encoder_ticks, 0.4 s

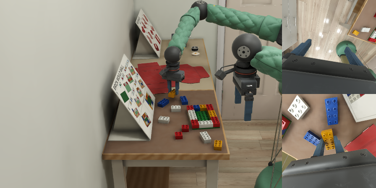R joints 104 36 -109 108 -83 76 11, 731 -91 50, 0 0 -100, 85 -52 0, 30. L joints 119 86 -92 111 -78 114 -153, 561 612 312, 0 0 -100, 0 -100 0, 110. Torso joints 487. Camera 871 1673 894, 2 -90 -43, -100 1 -6
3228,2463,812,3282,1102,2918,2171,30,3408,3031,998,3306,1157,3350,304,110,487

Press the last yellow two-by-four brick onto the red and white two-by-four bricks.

3243,2360,825,3310,1120,2910,2525,0,3408,3029,999,3306,1158,3350,305,110,487
